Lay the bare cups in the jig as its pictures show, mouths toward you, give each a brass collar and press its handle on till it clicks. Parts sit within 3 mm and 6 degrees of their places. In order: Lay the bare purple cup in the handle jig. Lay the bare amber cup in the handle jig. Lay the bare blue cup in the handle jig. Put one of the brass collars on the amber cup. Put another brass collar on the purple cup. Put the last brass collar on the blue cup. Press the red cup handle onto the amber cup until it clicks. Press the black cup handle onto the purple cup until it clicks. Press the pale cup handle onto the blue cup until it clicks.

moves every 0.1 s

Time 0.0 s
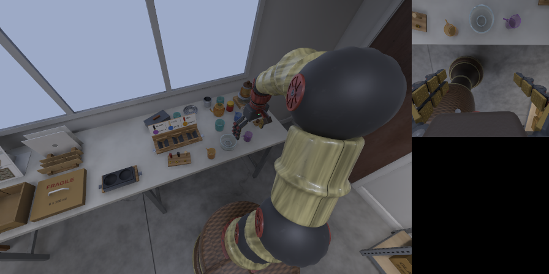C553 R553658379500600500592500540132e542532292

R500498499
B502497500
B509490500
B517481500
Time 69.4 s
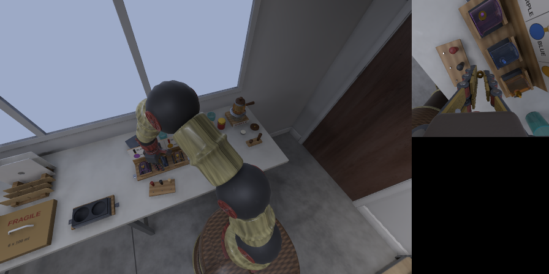C553 R437710359500600500509500600013e486559314

R487493533501518501500
R488494531501517500500
R491495524500513500500
R495496515500508500500
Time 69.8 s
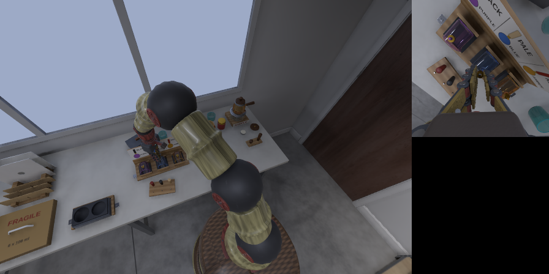C553 R432708372500600499534501594013e484563320

R499497506501504500500
Re493501507
R501498499
hold
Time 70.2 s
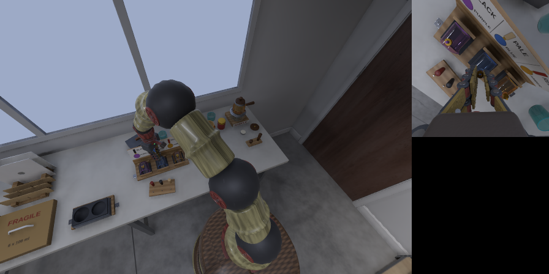C553 R431708373500600500537500593013e483563321

hold
R502499499
R504500499
R505501499
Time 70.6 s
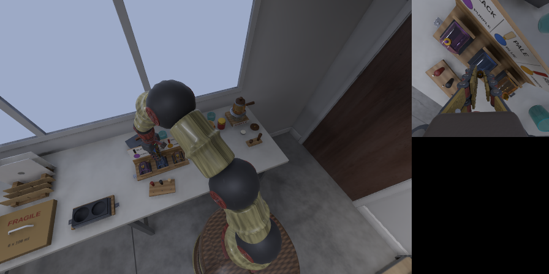C553 R432708373500600500536500593013e483563321

R505501499
R504502498
R504502498
R503503499
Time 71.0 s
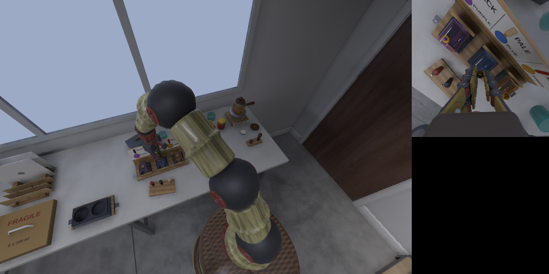C553 R433710373500600500536500593013e483563322

R503503499
R502502499
R502502499
R501501499
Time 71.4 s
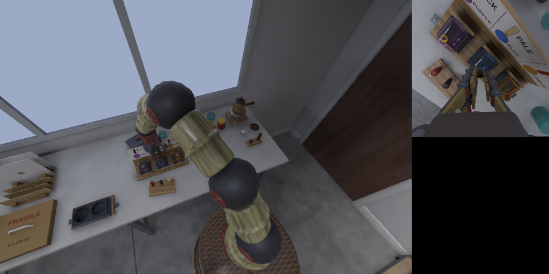C553 R433712373500600500536500593013e483564322

R501502500
R501501500
R502502499
R502502499500500501500
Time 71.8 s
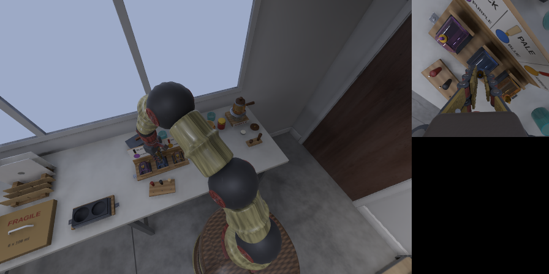C553 R433713373500600500536500593013e482565323

R502503499
R501503500
R501504500
R501503500
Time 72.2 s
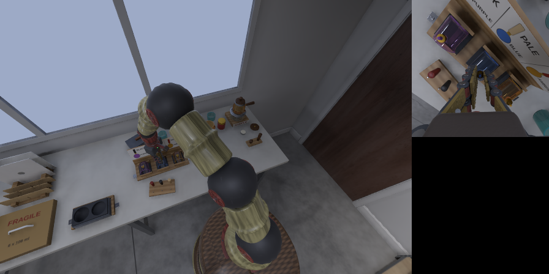C553 R433715373500600500536500593013e482566324

R501501499
R502498499
hold
hold
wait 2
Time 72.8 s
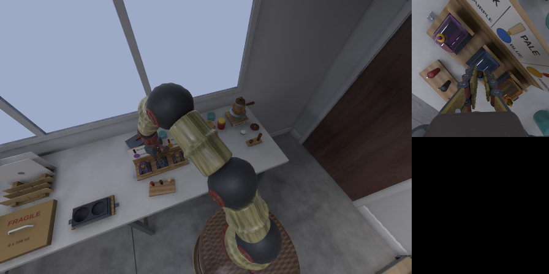C553 R433716373500600500536500593013e482566324

hold
R501498500500500500512
hold
hold
R501498499
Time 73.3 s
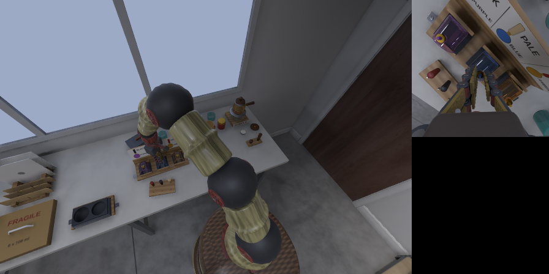C553 R433716373500600500536500593015e482567324

hold
hold
hold
R501494500
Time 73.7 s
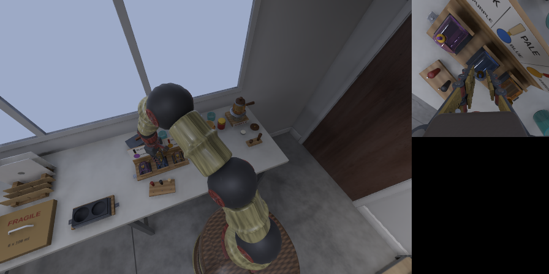C553 R433715373500600500536500593025e482567324

R501489499
R501480498500501500500
R500476495500502500503
R498480488500504500500
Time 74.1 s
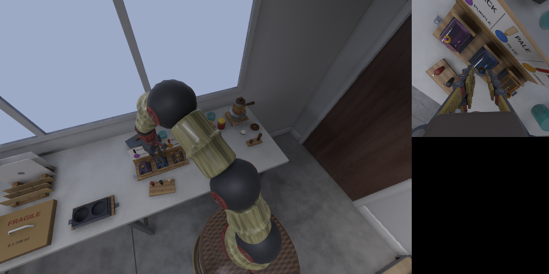C553 R433709372500600500538500593025e484562321

R496488480500507500506
R493497473500509500500
R491503468500511500503
R490511462500513500500
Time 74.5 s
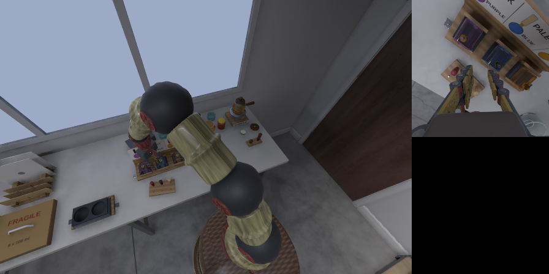C553 R429708360500600500551500586032e482560315

R490515460500515500500
R491518460499515500500
R491517465499514501500
R495515476500510501500
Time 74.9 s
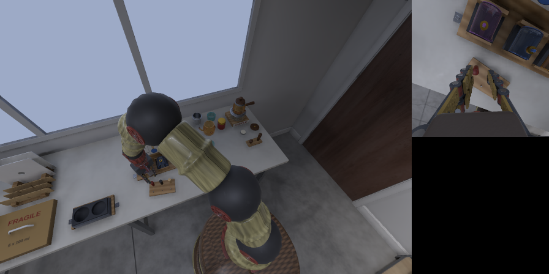C553 R424716344500600500568500573032e477562309

R498510487500506500500
hold
R501500499
hold
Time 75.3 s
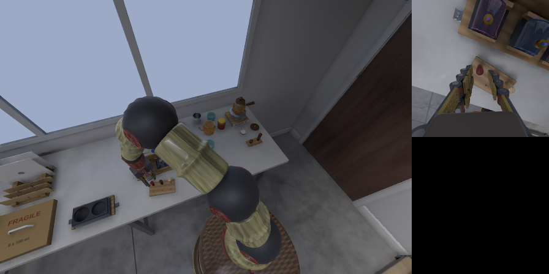C553 R424718342500600500571500571032e475563308

hold
R501502499
R501507498
R502514498
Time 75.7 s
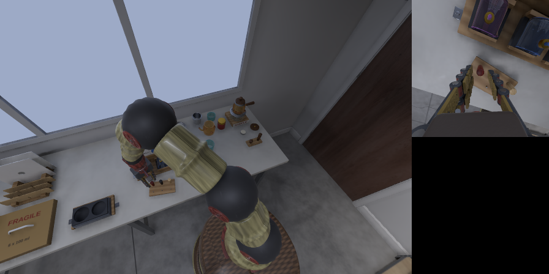C553 R424721342500600500571500571032e473564309

R502517499
R502517499500501501500
R501514499
R501509500
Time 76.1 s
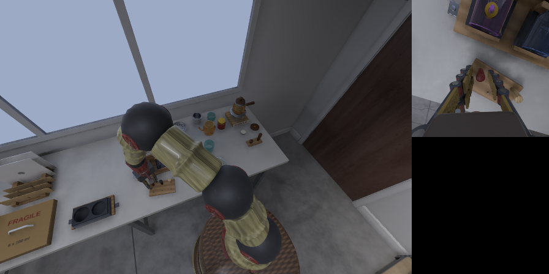C553 R424728342500600500571500570032e471569311

R501504500
R502501499
hold
hold
R501498500500500500477
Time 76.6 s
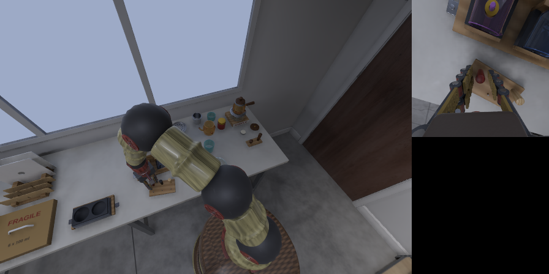C553 R424729342500600500571500570032e470570311

hold
hold
hold
hold
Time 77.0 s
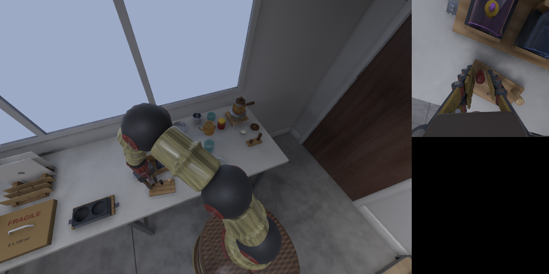C553 R424730342500600500571500570023e470571312

hold
hold
hold
R501498499500500500493
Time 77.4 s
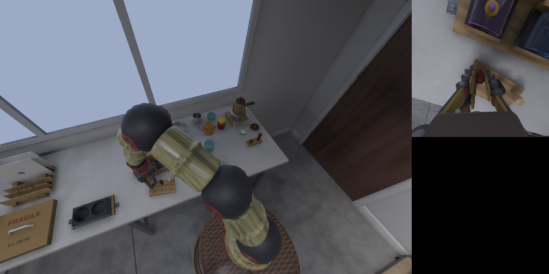C553 R424729342500600500571500570015e470571312

hold
hold
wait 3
R502493500
R502485500
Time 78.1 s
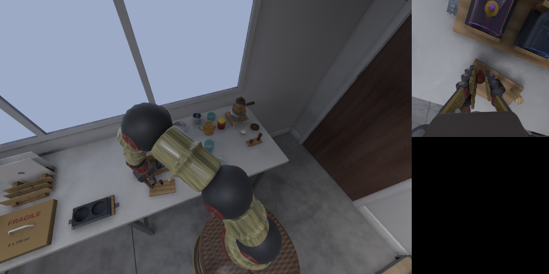C553 R424729342500600500571500570015e470570311

R502475501
R504468503500501500500
R508467509500503500500
R514470516500505500500
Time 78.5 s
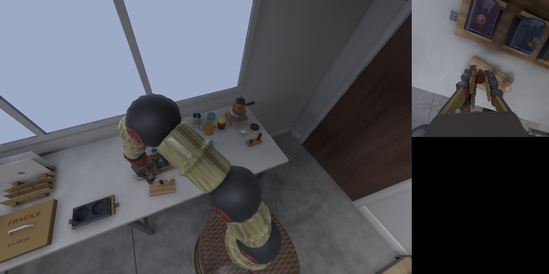C553 R426716345499600500573500568015e476562309

R520476524500507500500
R525481531500508500500
R530486537500510499500
R533488541500512499500
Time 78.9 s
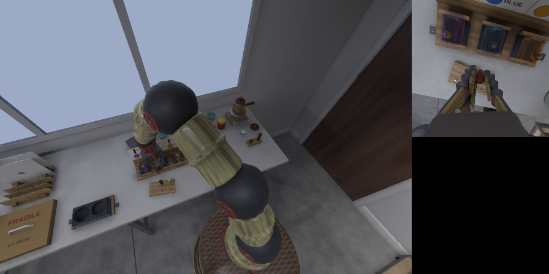C553 R437709359499600500582501558015e485558313

R534490542500512499500
R535491542501512500500
R534492542501512500500
R532493539501511499500
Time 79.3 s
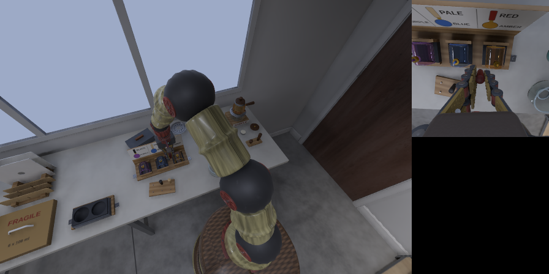C553 R451705377499600499591501542015e494557321

R525494529501508499500
R516495519501506499500
R508496508
R503498502
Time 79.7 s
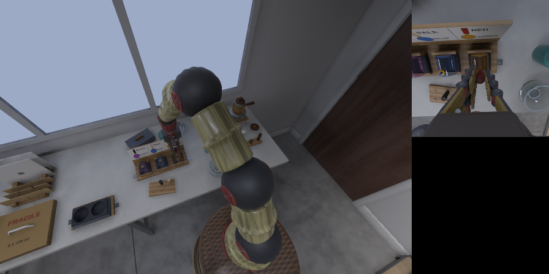C553 R457704384500600500594500535015e497558325

hold
hold
hold
R502499499
R502500497
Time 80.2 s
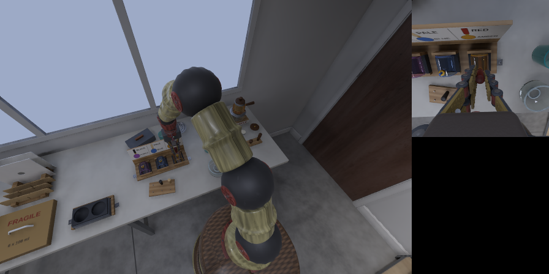C553 R457705384500600500594500535015e497558325

R502500496
R502500495
R503501496
R503502496
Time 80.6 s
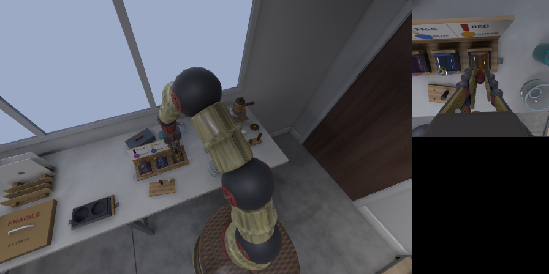C553 R457705383500600500594500535015e497558325

R502503497
R502503498
R502502499
R502502499500500501500
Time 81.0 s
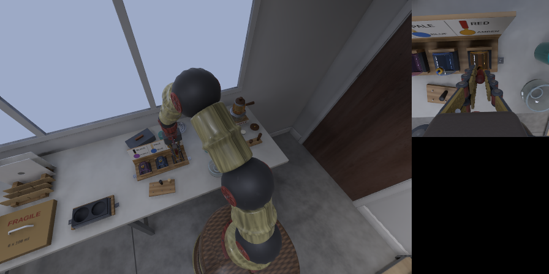C553 R457707382500600500594500535015e497558325

R501502499
R501501499
R501501499
R501502499
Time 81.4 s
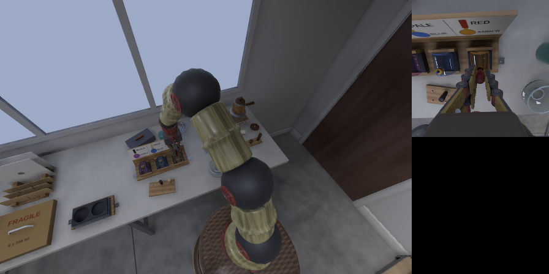C553 R457709382500600500594500535015e497559326

R502503499
R502503500
R501503500
R501503500
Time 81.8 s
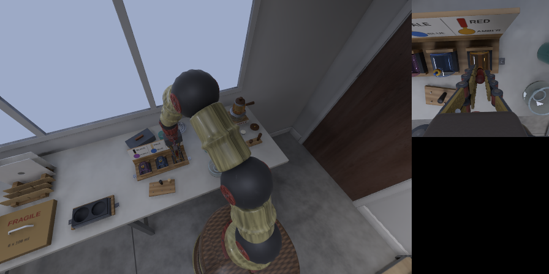C553 R457710382500600500594500535015e496560327

R501503499
R501498499
hold
hold
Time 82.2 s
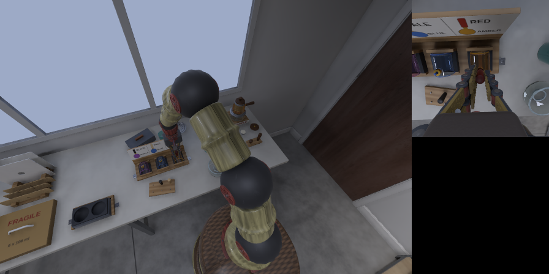C553 R457711382500600500594500535015e496560327

hold
hold
hold
R502498500500500500517
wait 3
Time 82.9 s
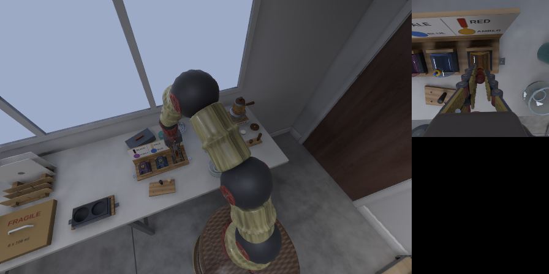C553 R458711382500600500594500535015e496560327

hold
hold
R501499499
hold
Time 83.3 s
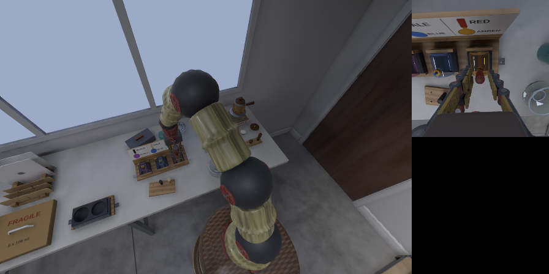C553 R458711382500600500594500535032e496560327

R501496499
R501491499
R501484499
R501475499
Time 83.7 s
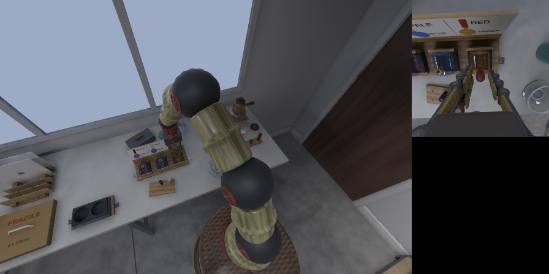C553 R458709382500600500594500535032e497558325

R499471496500499500500
R496477490500497500500
R493487483500496500500
R489497477500495500500
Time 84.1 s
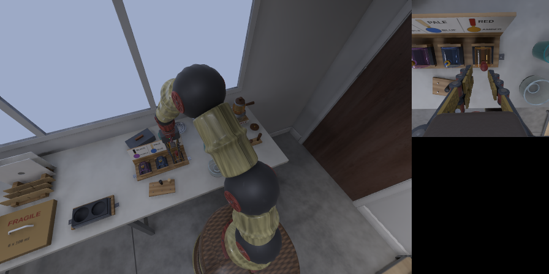C553 R455699378500600501592500539032e498553320

R484506472500493500500
R482516465499491500500
R480522461499490500500
R479524460500489500500
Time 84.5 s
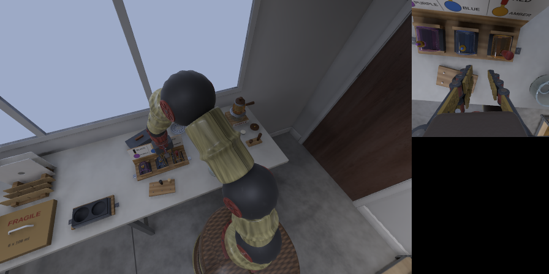C553 R448704366500600500588500548032e492554315

R479525459500489501500
R480525460499489501500
R483521465499490501500
R488514475500493501500
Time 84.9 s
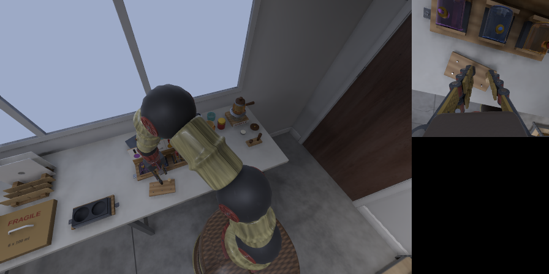C553 R438716348501600500578500563032e483559311

R493507485500496501500
R498502494
hold
hold
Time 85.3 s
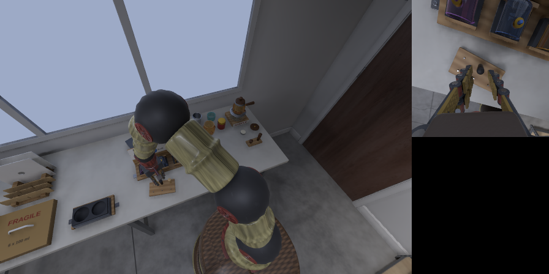C553 R436719344500600500575500566032e481560310

hold
R501502499
R501507499
R501513500
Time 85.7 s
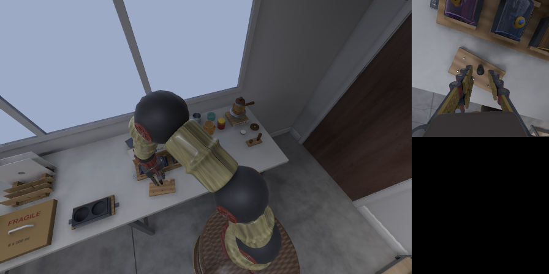C553 R436720344500600500575500566032e480562311

R501517500
R502517500
R501513500
R502508499
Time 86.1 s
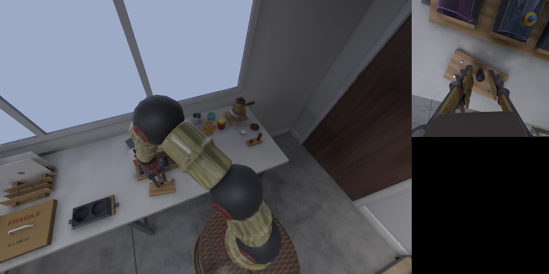C553 R436727344500600500575500566032e477567313

R502505499
hold
hold
R501498499500500500476
hold
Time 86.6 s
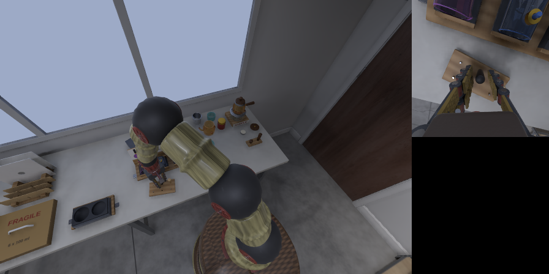C553 R436729344500600500575500566032e476568314

hold
hold
hold
hold
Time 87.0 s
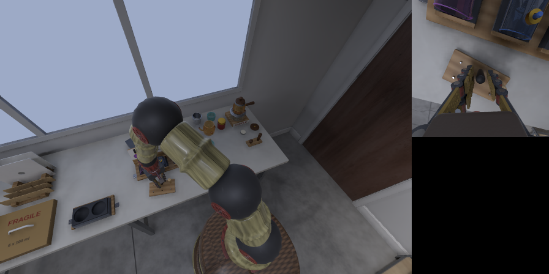C553 R436729344500600500575500566025e476568314

hold
hold
hold
hold
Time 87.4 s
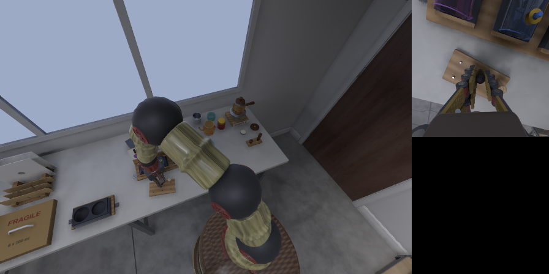C553 R436729344500600500575500566016e476568314

hold
hold
R501493500
R501486500
R501475500
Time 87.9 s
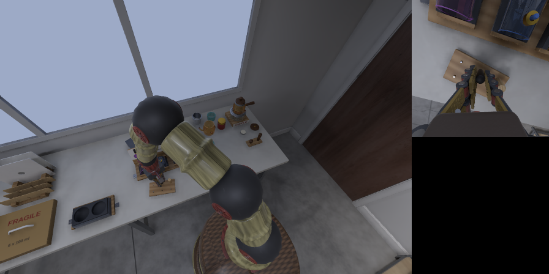C553 R436728344500600500575500566015e477566313

R500467500500501500500
R496463503500503500500
R491465508500505500500
R484471514500507500500
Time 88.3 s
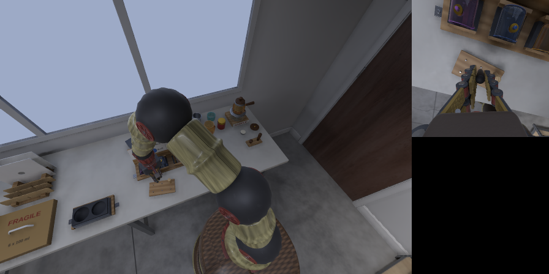C553 R434713346499600500578500563015e482558309

R477477518499510499500
R470484524500512499500
R464488528500513500500
R462493529500513501500
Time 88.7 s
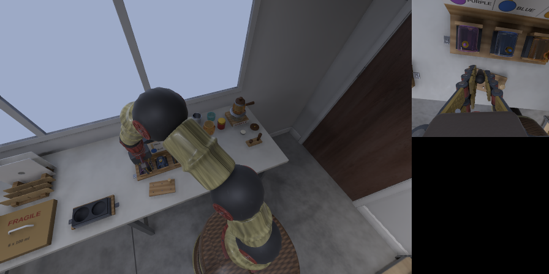C553 R421706356501600499587500549015e479561312

R463495529501512501500
R472496522501509501500
R483496514501506501500
R494497506
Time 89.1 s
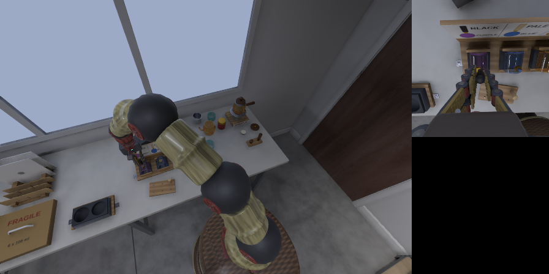C553 R409705365501600500593500536015e474568316

hold
hold
hold
hold
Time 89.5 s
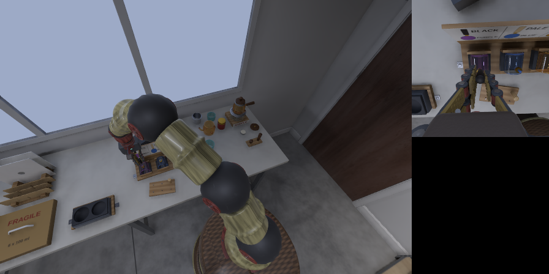C553 R408705366500600500593500536015e473568316

R501499498
R501499497
R502500496
R503500495
